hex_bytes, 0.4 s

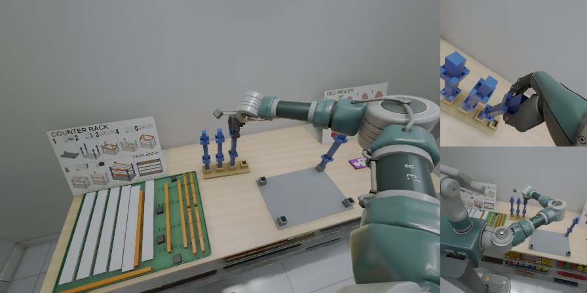R 60 492 555, 0 100 0, -20 0 98, 32, tips 15 22 124, 24 69 126, 7 69 125, -10 40 61, -21 40 55. Base. Head -15 46. Camera 1607, 0 72 69, 100 0 0

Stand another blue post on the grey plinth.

7FD7F7698800800800D2280080080080080080080080080080280C7D97FC7FD7F3800800800800800
